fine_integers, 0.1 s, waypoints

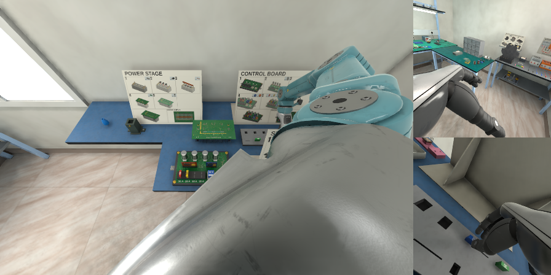R 123 -617 841, 0 0 -100, -73 69 0, 12, tips 15 33 125, 21 60 125, 4 60 125. L 421 297 1185, 76 11 -64, 15 -99 0, 96, tips 15 12 123, 21 -106 124, 4 -106 125. Base. Head -44 56. Camera 90 -49 1449, 40 -38 -83, -69 -72 0
12331,-61710,84060,12397,-28859,-2,1226,1544,3287,12468,2094,6036,12549,372,5990,12474,42080,29673,118453,-27871,-2037,-12972,9600,1516,1196,12310,2121,-10563,12425,408,-10617,12530,0,0,0,-7620,9794

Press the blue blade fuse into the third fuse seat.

12259,-61614,83765,12491,-28818,23,1309,1550,3191,12468,2197,6056,12569,373,6087,12525,41985,29588,118411,-27865,-2038,-12980,9600,1513,1192,12311,2123,-10561,12426,408,-10614,12531,-24,-21,0,-7534,9764
